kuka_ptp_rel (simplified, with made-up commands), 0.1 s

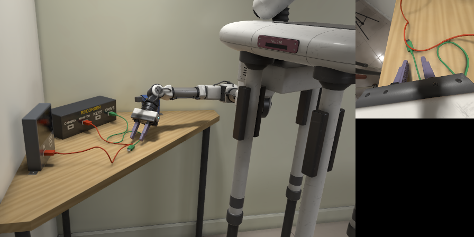R joints 31 81 -90 115 -64 60 -50, 546 335 28, -41 61 -68, 82 57 1, 33. Torso joints 583. Base. Camera -597 885 559, 79 -52 -33, -53 -84 4

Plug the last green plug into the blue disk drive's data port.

PTP_REL {A1 -0.30, A2 -0.13, A3 -0.34, A4 -0.15, A5 -0.14, A6 -0.15, A7 0.11}
GRIP(0.0)
